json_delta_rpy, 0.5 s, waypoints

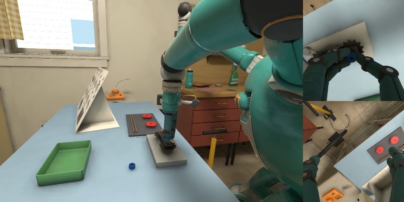R 478 -167 341, 0 0 -100, 0 100 0, 126, tips 0 -75 146, 12 74 147, -12 74 147. L 385 292 83, 1 1 -100, -20 98 0, 8, tips 0 12 145, 12 -14 146, -12 -12 146. Base. Camera 253 725 318, 40 -88 -26, -91 -42 3

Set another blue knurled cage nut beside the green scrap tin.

{"right": {"position": {"x": -0.2, "y": 0.0, "z": 0.2}, "rotation": {"roll": -0.1, "pitch": 0.1, "yaw": 0.0}}, "left": {"position": {"x": 54.7, "y": 52.4, "z": 20.4}, "rotation": {"roll": 0.2, "pitch": 0.5, "yaw": -19.9}, "grip": 0.00, "thumb": {"thumb_x": 0.0, "thumb_y": -11.9, "thumb_z": -5.5}, "index": {"index_x": 0.0, "index_y": 8.9, "index_z": -3.4}, "middle": {"middle_x": 0.0, "middle_y": 8.0, "middle_z": -3.1}}, "base": {"forward": -0.5, "left": -0.2, "turn_left": 0.0}}
